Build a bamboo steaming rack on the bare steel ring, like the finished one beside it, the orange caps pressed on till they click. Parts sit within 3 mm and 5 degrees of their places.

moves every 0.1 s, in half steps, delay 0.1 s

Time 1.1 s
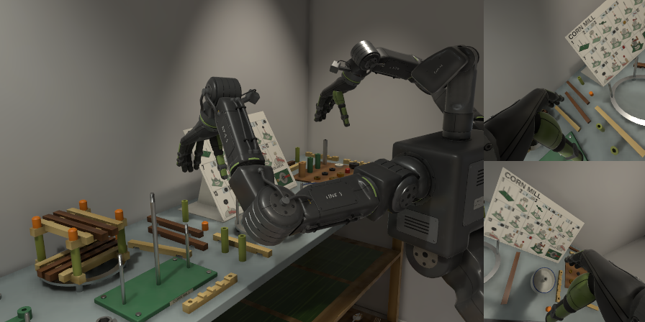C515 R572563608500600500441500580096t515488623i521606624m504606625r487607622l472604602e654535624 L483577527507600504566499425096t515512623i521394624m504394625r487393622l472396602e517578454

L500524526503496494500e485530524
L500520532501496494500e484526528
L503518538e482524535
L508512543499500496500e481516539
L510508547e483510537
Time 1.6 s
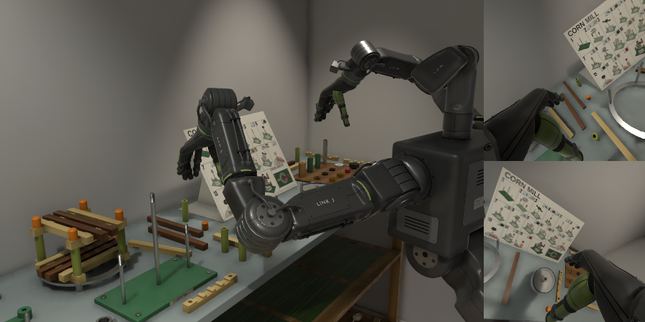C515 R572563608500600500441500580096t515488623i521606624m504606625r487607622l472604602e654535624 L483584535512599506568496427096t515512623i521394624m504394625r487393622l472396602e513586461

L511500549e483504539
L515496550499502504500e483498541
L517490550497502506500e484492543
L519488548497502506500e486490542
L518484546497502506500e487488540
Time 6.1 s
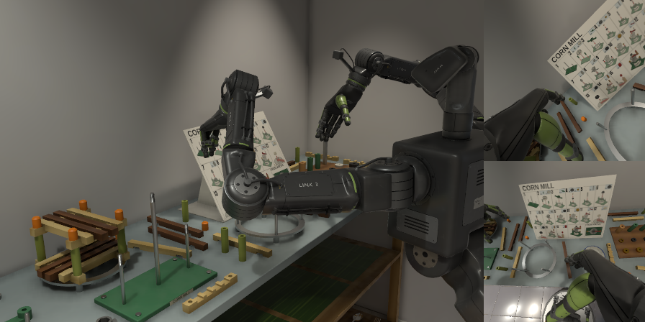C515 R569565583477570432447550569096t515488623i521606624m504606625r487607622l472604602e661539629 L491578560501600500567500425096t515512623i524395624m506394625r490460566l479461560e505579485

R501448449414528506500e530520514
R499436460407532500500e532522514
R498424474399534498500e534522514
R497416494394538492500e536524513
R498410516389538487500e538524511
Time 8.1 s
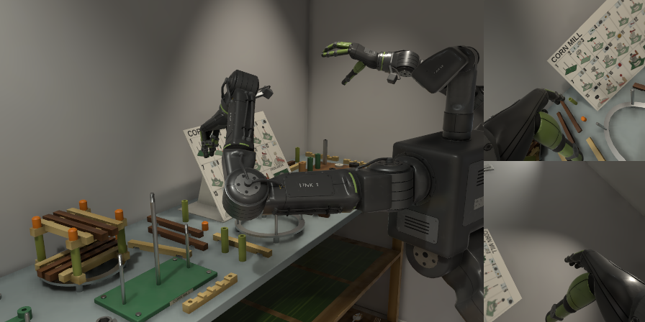C515 R583528646430550551439421496096t515488623i521606624m504606625r487607622l472604602e699557632 L491577560501600500567500425096t515512623i524395624m506394625r490460566l479461560e505579485

R567548531447536479500
R571550521452534476500
R574548510456532476500
R573544502460530475500
R572540494463530477500
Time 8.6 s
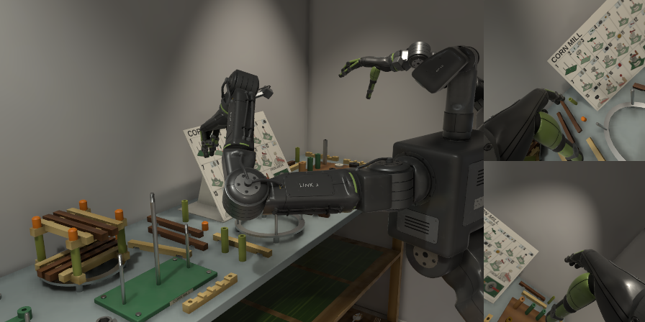C515 R602543652458583536433445550096t515488623i521606624m504606625r487607622l472604602e705555629 L491577560501600500567500425096t515512623i524395624m506394625r490460566l479461560e505579485

R571538490467528476500
R569534485471524478500
R564528481473520479500
R560522480475518481500
R554518481477518481500
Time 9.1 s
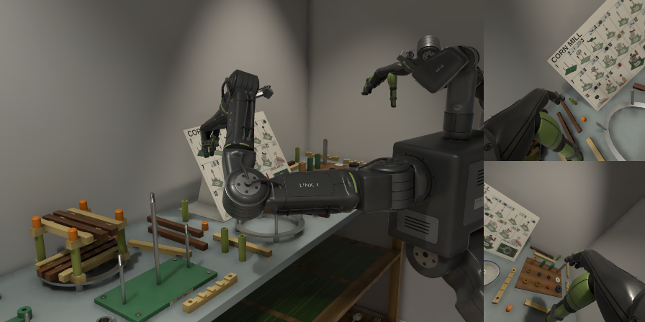C515 R621553648482597517440476576096t515488623i521606624m504606625r487607622l472604602e709554627 L491577560501600500567500425096t515512623i524395624m506394625r490460566l479461560e505579485

R550516481481516482500
R542512482484512486500e509490491
R536508485488510487500
R531506488490508489500
R523506489493506493500
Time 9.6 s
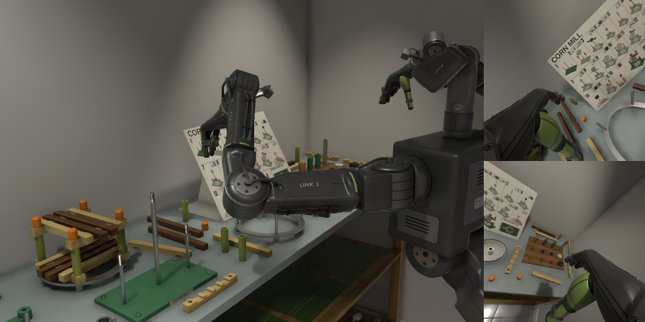C515 R633557643497600504448495585096t515488623i521606624m504606625r487607622l472604602e711553625 L491577560500600500567500425096t515512623i524395624m506394625r490460566l479461560e505579485

R515502492495504495500
R510500497
R504498499498500498500
hold
hold
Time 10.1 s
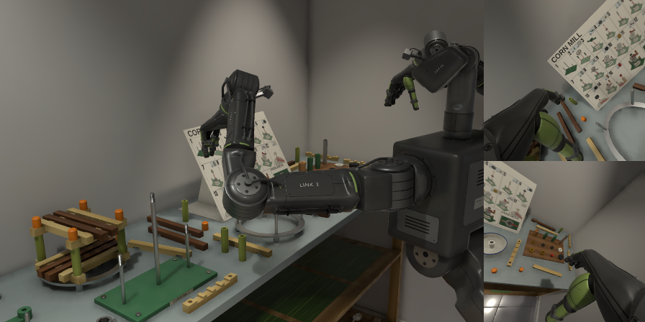C515 R636558641500600500450500586096t515488623i521606624m504606625r487607622l472604602e712553625 L491577560500600500567500425096t515512623i524395624m506394625r490460566l479461560e505579485

hold
hold
Ri501500500m501500500r500484501l500495502
Ri502500500r500456492l502471507
Ri502500500m502500500r502438465l506442491
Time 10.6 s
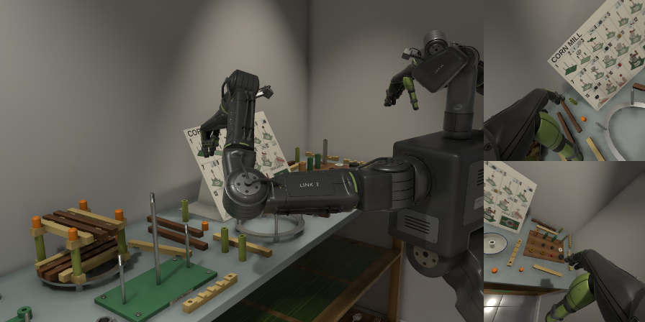C515 R636558641500600500450500586096t515488623i522606624m504606625r487597623l472600604e712553625 L491577560500600500567500425096t515512623i524395624m506394625r490460566l479461560e505579485

Rr503453448l507442463
Rr502479458l505467455
Rl501493467
Rl500500489
Rr500500498l500500496 L502498500t500497501i500504501m500504500
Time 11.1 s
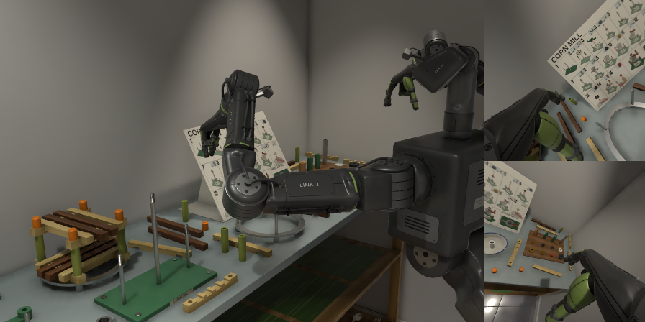C515 R636558641500600500450500586096t515488623i523606624m506606625r490540570l478539563e712553625 L491577560500600500567500425096t515512623i524395624m506394625r490460566l479461560e505579485

Rr500500498 L516498512500504502500t500488501i500515501m500512500
Rr500500498l501500498 L532498528500508502500m500512500
Rr500500498l501501499 L557498551500516500500t500487500i500511500m500512500
R502500500 L580498568500522500500t500489500i500511500m500512500e496492563
L594500582500528500500t500487500i500511500m500512500e499480569
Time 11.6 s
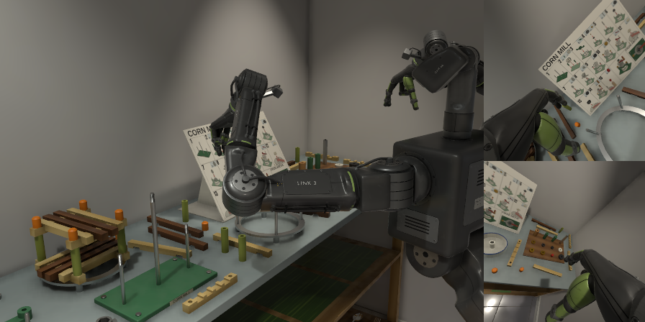C515 R636557641500600500450500586096t515488623i523606624m506606625r490540567l479539560e712553625 L500577568500600500560500420073t515498624i524411626m506409625r490460566l479461560e504579491

L601500587500534500500t500486500i500511500m500512500e501480570
L603500589500538500500t500489500i500505500m501510500e507482584
L603504589500542500500t500497500i500505500m501505500
L603506589500544500500t500498500m500503500
L603506589502544498500t500497499i500504499m500503499
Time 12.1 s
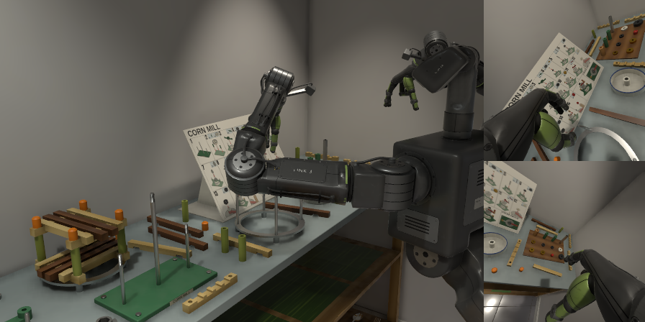C515 R636558641500600500450500586096t515488623i523606624m506606625r490540567l479539560e712553625 L526578592499600500530500405044t515483624i524424626m507424625r490460566l479461560e505575512

L603510587502544498500t500499500i500501500m500501500
L603512587500546500500t500495500i500503500m500503500
L603514587500546500500t500500501i500499500m500499500
L601518587502544500500
L598524586502544500500t500502500m500499500e555502579
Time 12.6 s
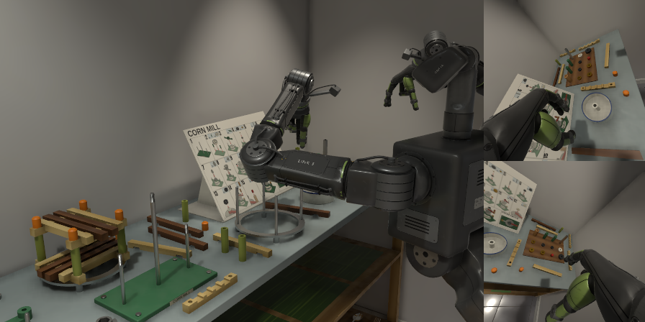C515 R636558642500600500450500586096t515488623i523606624m506606625r490540567l479539560e712553625 L554582616500600499488499401038t515480625i524427625m506426625r490460566l479461560e515575538

L598528584502544500500
L596534582502540498500
L594546582502538498500
L587554575502534500500
Re500500498 L578562566502530500500e571516551
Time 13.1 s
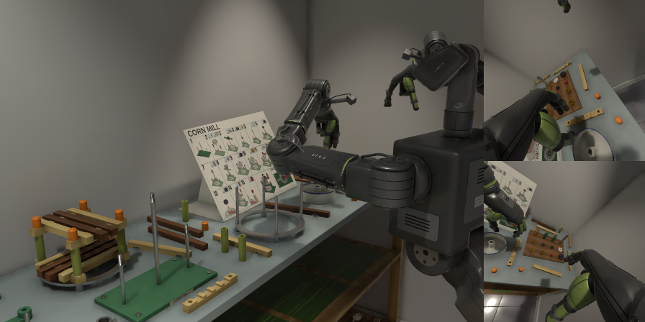C515 R636558642500600500450500586096t515488623i523606624m506606625r490540567l479539560e712552625 L580592639500600499452499412041t515481624i524425625m506425625r490460566l479461560e533577559

Re500502498 L557560551502522500500e551504533
L537554535502516500500e533494518
L519550518e511500505
L505552505502502500500e495508497
L498550500502500500500e489510491
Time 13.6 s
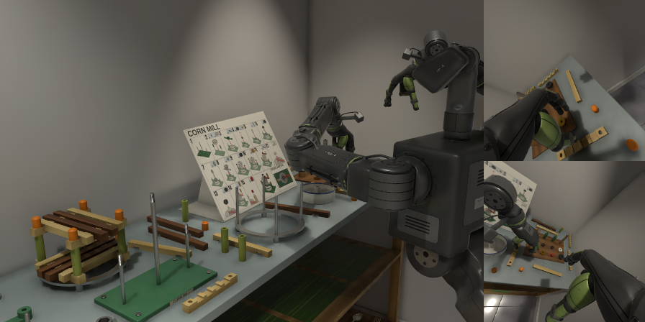C515 R636558641500600500450500586096t515488623i523606624m506606625r490540567l479539560e712552624 L593607650500600499439499421041t515481624i524425625m506425625r490460566l479461560e546578567

L498542498e491504495
L499526496e493498495
hold
hold
hold
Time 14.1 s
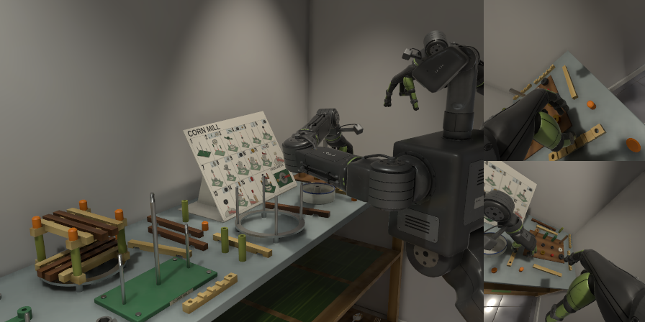C515 R636558642500600500450500586096t515488623i523606624m506606625r490540567l479539560e712552624 L593615650500600500439500421041t515481624i524425625m506425625r490460566l479461560e543579566

hold
hold
hold
L497498496
L495498497
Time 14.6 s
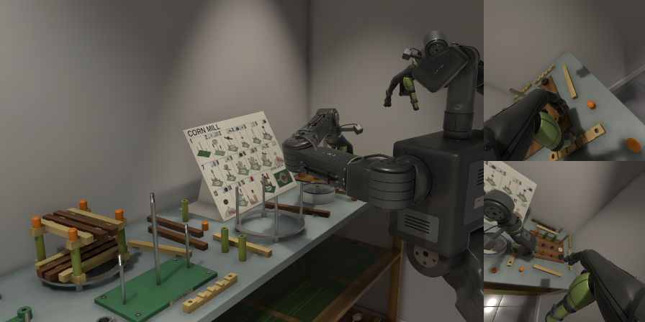C515 R636558642500600500450500586096t515488623i523606624m506606625r490540567l479539560e712552624 L593615650500600500439500421041t515481624i524425625m506425625r490460566l479461560e543579566

L497498496
hold
hold
L489506481t500496500i500503500m500503500
L480516468t500495500i500504500m500505500
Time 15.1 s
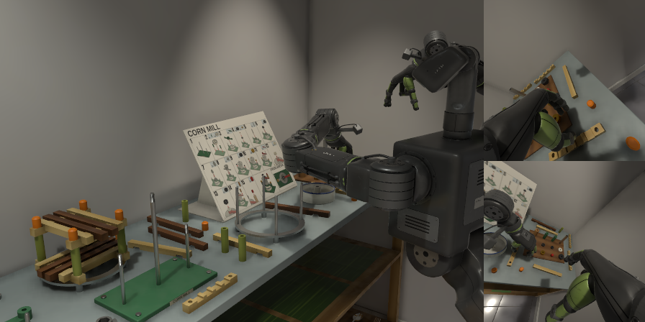C515 R636558642500600500450500586096t515488623i523606624m506606625r490540567l479539560e712552624 L592615650500600500439500421041t515481624i524425625m506425625r490460566l479461560e543579566

L480530470i500504500
L489540481500502500500t500492498i499503499m500503499r500499499l500500499
L497548492t500499500i500499500m499500500r500499500l500501500
L499548496t500493498i500503499m500504499r500500499l500500499
L500536498t501488497i500506499m500506498r500500497l501500497
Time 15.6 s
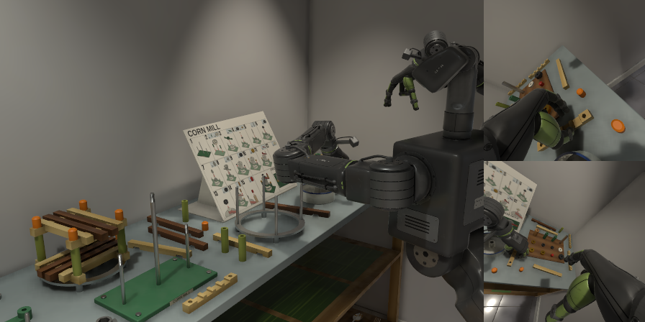C515 R636558642500600500450500586096t515488623i523606624m506606625r490540567l479539560e712552624 L589626645500600500438500422029t515474624i523429625m506430625r490459566l479461559e537585561

L500518498t500503501i500501501m500499501r500500501l501500500
L500506498i500498501l500500501
Lr500500502
hold
Lt500501500
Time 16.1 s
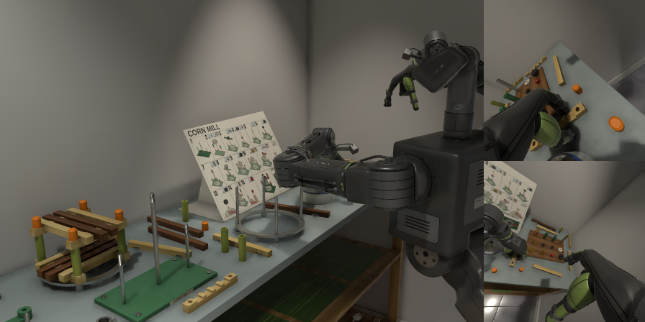C515 R636558642500600500450500586096t515488623i523606624m506606625r490540567l479539560e712552624 L589630645500600500438500422030t515476625i524431625m506430626r490460566l479461559e537588561

Lt500493500i500504500m500506500
Lt500494500
Lt500494500i500504500m500506500
Lt500495500i500504500m500506500
Lt500496500i500504500m500506500
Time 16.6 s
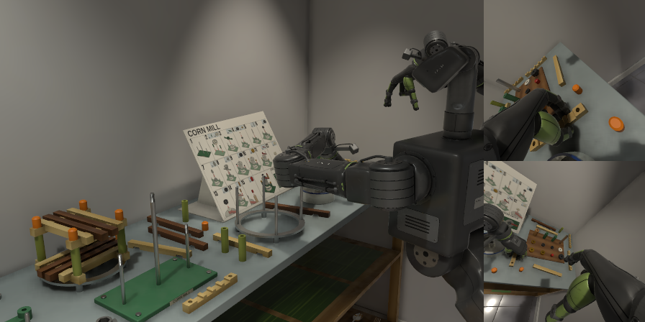C515 R636558642500600500450500586096t515488623i523606624m506606625r490540567l479539560e712552624 L589630645500600500438500422019t515470625i524435625m506436626r490460566l479461559e537588561

Lt500495499i500504500m500506499
Lt500500499i500505500m500500499
Lt500497499i500501500m500502499
Lt500492498i500501499m500504498r500500499
Lt501487497i499502499m500506498r500500497l501500497
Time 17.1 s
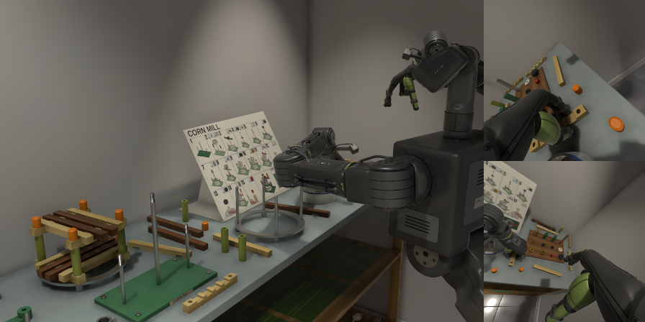C515 R636558642500600500450500586096t515488623i523606624m506606625r490540567l479539560e712552624 L589630645500600500438500422015t515469625i524438626m506439626r490460566l479461559e537588561

Li499504499m500506498
Lm500507498r500500497
Li499505498r500500497l501500497
hold
Lr500500497
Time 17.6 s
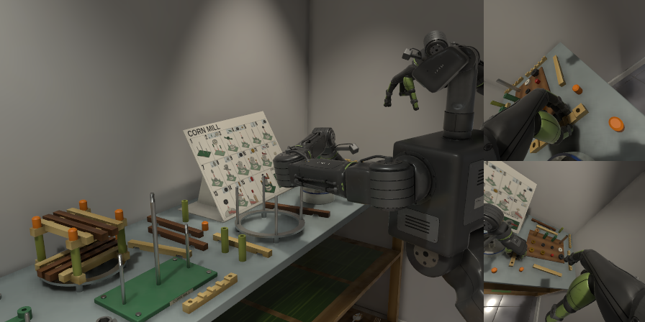C515 R636558642500600500450500586096t515488623i523606624m506606625r490540567l479539560e712552624 L589630645500600500438500422014t515468624i523438625m507440626r490460561l479461555e537588561

L499494496r500500497l500500498
L499480496
L500458498
L500430498i500504499r499499498l500499499e503458506
L500408498e505448507
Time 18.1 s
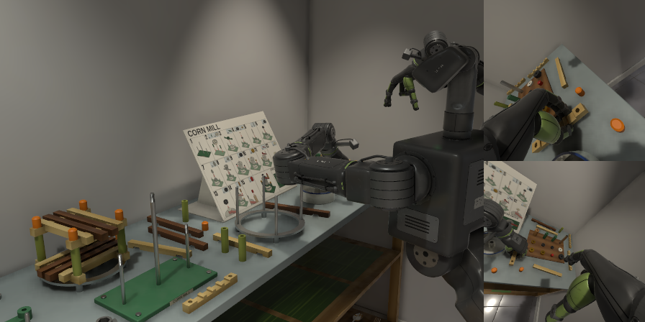C515 R636558642500600500450500586096t515488623i523606624m506606625r490540567l479539560e712552624 L589624645500600500438500422014t515468625i523438625m507440626r491460558l479461553e537586561

L500406498500496500500e506450503
L499416496500492500500m499507497r500499499l500499499e506452503
L497428490500486500500e499456496
L494436485500480500500e492458489
L491446475500476500500r500498499l500499499
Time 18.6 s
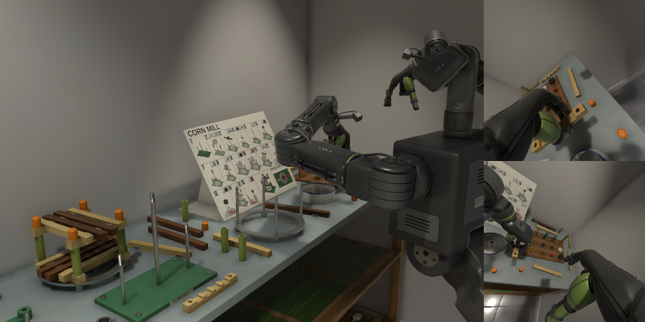C515 R636558642500600500450500586096t515488623i523606624m506606625r490540567l479539560e712552624 L588602644500600500444500417014t515468625i524438625m506440626r490459557l478459551e537573562

L488446467500472500500
L481442450500464500500
L475440435500458500500
L474440429502458500500
L477446433500464500500
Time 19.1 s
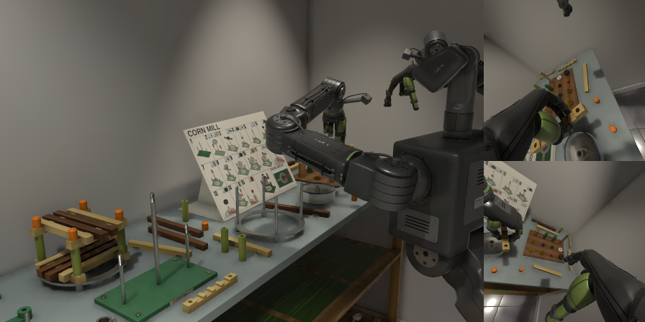C515 R636558642500600500450500586096t515488623i523606624m506606625r490540567l479539560e712552624 L584588632500600500473500404014t515468625i524438625m506440626r490457556l478458550e530562554

L483456450500474500500
R500498498 L489468467498486498500
L494482485498494498500
hold
L500498498
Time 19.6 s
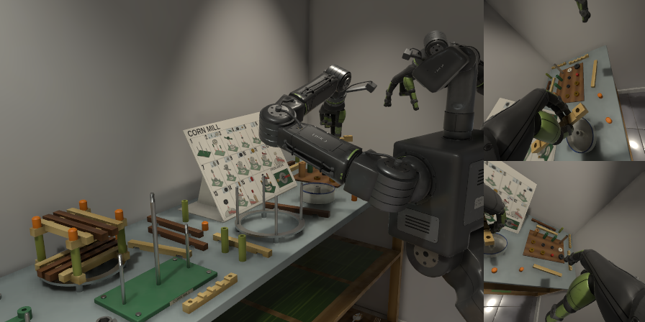C515 R636558642500600500450500586096t515488623i523606624m506606625r490540567l479539560e712552624 L580580622500600500489500401014t515468625i524438625m506440626r490457556l478458550e526555546

hold
hold
hold
B500500503
B500499512
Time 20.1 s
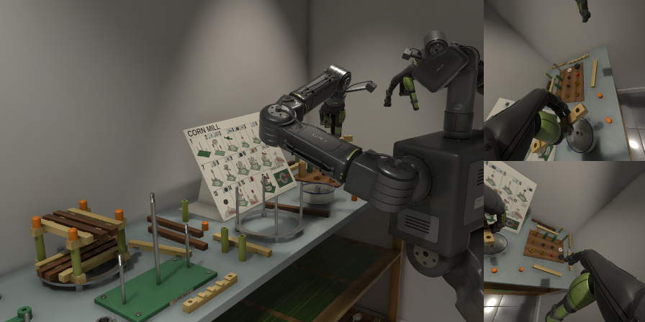C515 R636558641500600500450500586096t515488623i523606624m506606625r490540567l479539560e712552624 L580580622500600500489500401014t515468625i524438625m506440626r490457556l478458550e526555546

B500497525
B500496538
B500495550
B500494560
B500494568
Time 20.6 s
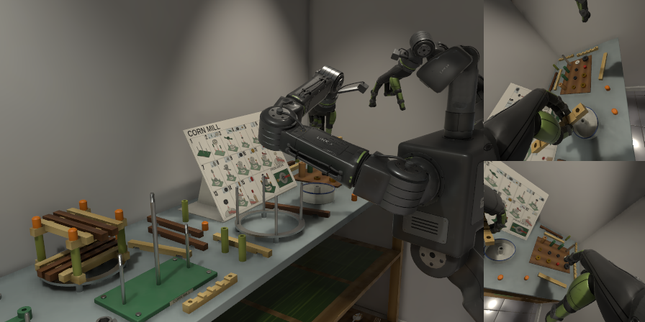C515 R622558642500600500439500579096t515488623i523606624m506606625r490540567l479539560e702552633 L569580616500600499502499400014t515468625i524438625m506440626r490457556l478458550e525555536

B501493573
B501493576
B500492577
B500493575
B500493571
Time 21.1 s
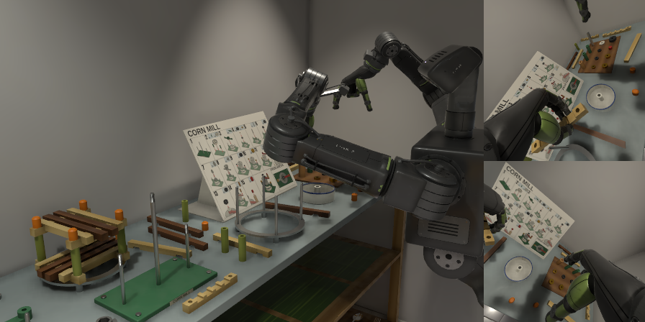C515 R592558637501600500420501559096t515488623i523606624m506606625r490540567l479539560e672552650 L548580597501600500529499404014t515468625i524438625m506440626r490457556l478458550e528555509

L501496496500500502500 B501494565
Le502494498 B500494556
L502498498t499490497 B500496546
B500497534
B500498521
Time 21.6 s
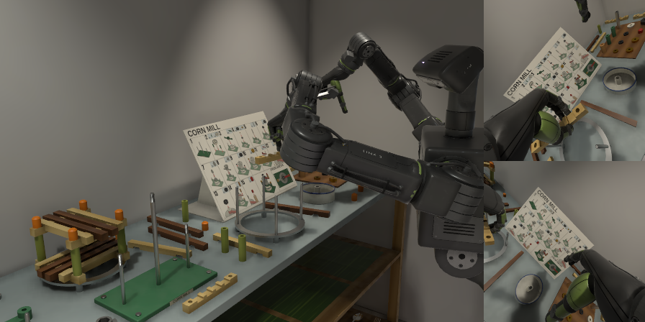C515 R571558627501600500409501541096t515488623i523606624m506606625r490540567l479539560e644552657 L537580580500600500549500413014t515468624i524438625m506440626r490457556l478458550e536554487

hold
hold
L503500494500498500500 B500500500
L507510477500488500500
L514520458500476500500
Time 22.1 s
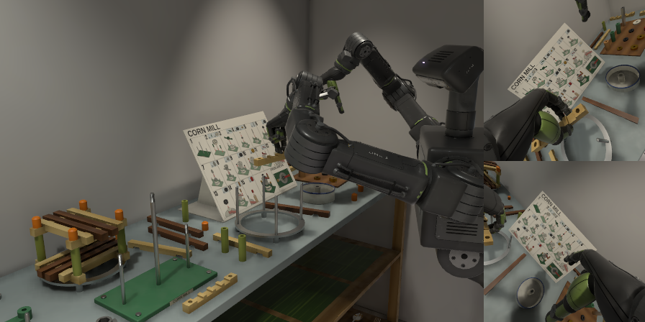C515 R569558626500600500408500539096t515488623i523606624m506606625r490540567l479539560e640552658 L536580577500600500552500415014t515468624i524438625m506440626r490457556l478458550e538554483

L522532440500462500500
L523540434500454500500
L518542451500462500500
L511536474500476500500
L505522491500490500500
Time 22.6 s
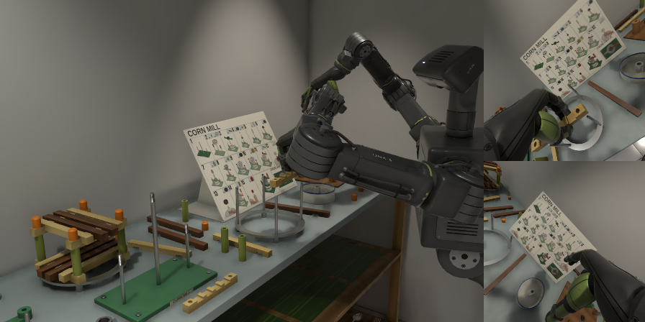C515 R569558626500600500408500539096t515488623i523606624m506606625r490540567l479539560e639552658 L540590563500600500577500436014t515468624i524438625m506440626r490457556l478458550e538554475

hold
hold
hold
hold
hold
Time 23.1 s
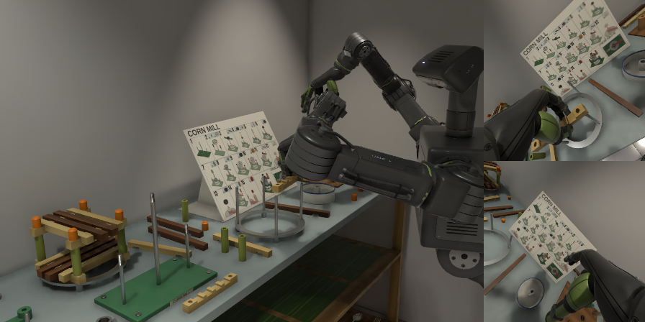C515 R569558626500600500408500539096t515488623i523606624m506606625r490540567l479539560e639552658 L541592563500600500578500438014t515468624i524438625m506440626r490457556l478458550e538555474

hold
Lt501489497
hold
hold
L502504502499504504500
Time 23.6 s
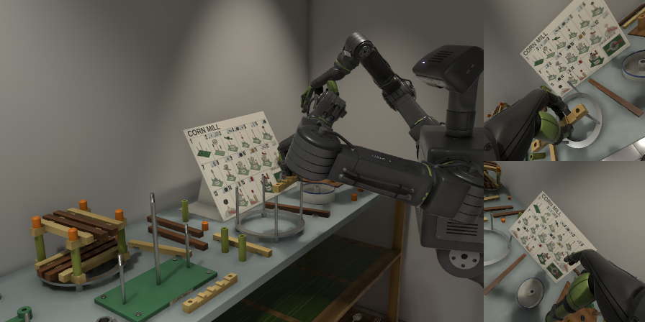C515 R569558626500600500408500539096t515488623i523606624m506606625r490540567l479539560e639552658 L541592563500600500578500438014t515468625i524438625m506440626r490457556l478458550e538555475

L503512504497506506500
L503514504497506506500
L502512502497504505500
L502510500
L500508498
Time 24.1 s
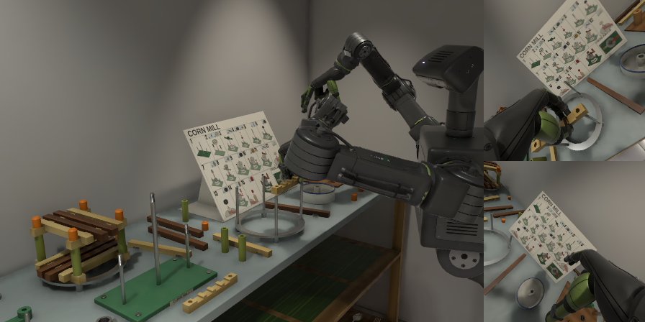C515 R569558626500600500408500539096t515488623i523606624m506606625r490540567l479539560e639552658 L541595564496600497576501435014t515468625i524438625m506440626r490457556l478458550e538556476

L497508496
L495508497
L499510496
L504510497
hold
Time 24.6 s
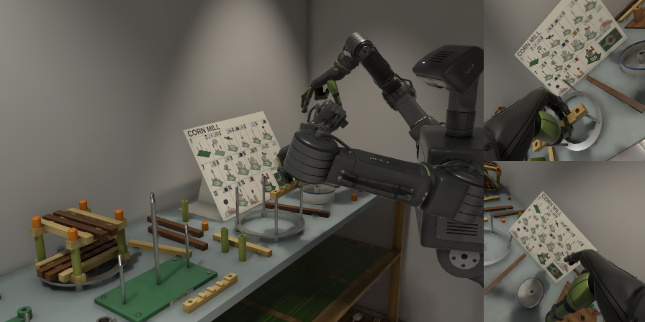C515 R569558626500600500408500539096t515488623i523606624m506606625r490540567l479539560e639552658 L540598564496600497576501435014t515468625i524438625m506440626r490457556l478458550e537557476

L502500500
hold
hold
hold
L502512498e500500498
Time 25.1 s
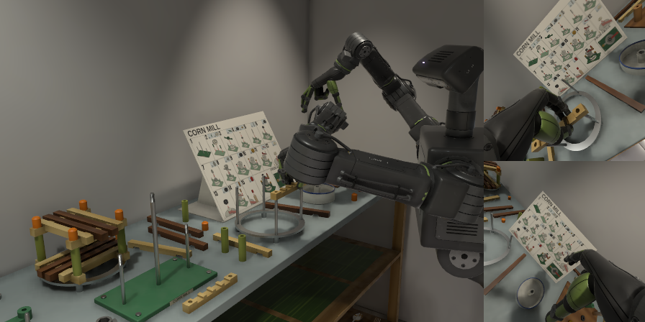C515 R569558626500600500408500539096t515488623i523606624m506606625r490540567l479539560e639552658 L540599564496600497576501435014t515468625i524438625m506440626r490457556l478458550e537558476

L502528498
L499546496
L499556496
L502564498
L502564498
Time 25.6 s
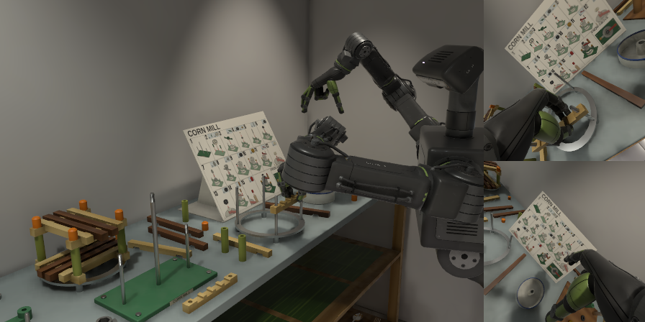C515 R569558626500600500408500539096t515488623i523606624m506606625r490540567l479539560e639552658 L540610564496600497576501435014t515468625i524438625m506440626r490457556l478458550e536562476

L502558498500502502500
L502548498
L501534496e498516500
L501522496e498510498
L502510498e500502502
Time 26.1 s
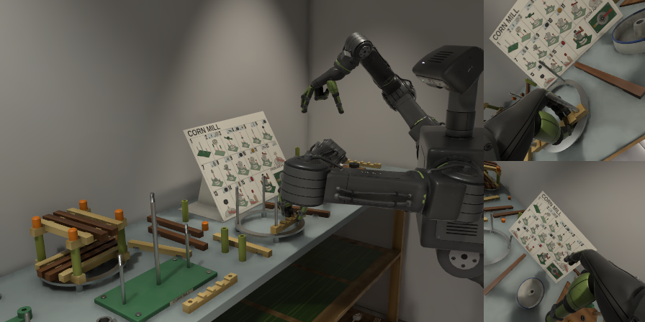C515 R569558626500600500408500539096t515488623i523606624m506606625r490540567l479539560e639552658 L540623564495600497575502434014t515468625i524438625m506440626r490457556l478458550e534570477

hold
hold
hold
L500498498t501492498i500503499m500506497
L500500498t500497499i500501500m500502499
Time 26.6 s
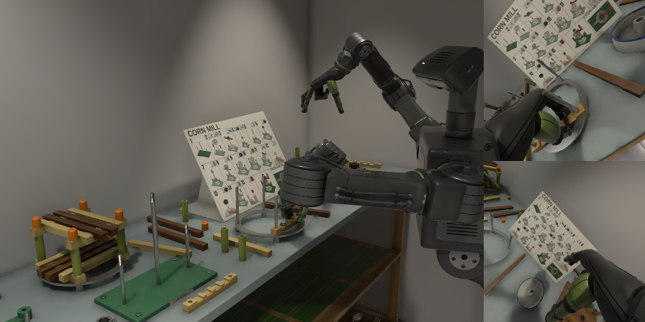C515 R569558626500600500408500539096t515488623i523606624m506606625r490540567l479539560e639552658 L540624564495600497575502434014t515468625i524438625m506440626r490457556l478458550e534571477

Lt500501500i500499500m500499500
L502498498t500503500i500497500m500496500
L502492498t500505500i500495500m500495500
L502484498t500513499i500486500m500485499r500502504l500502504
L499464496t500511499i500490500m500488499r500501504l500501503
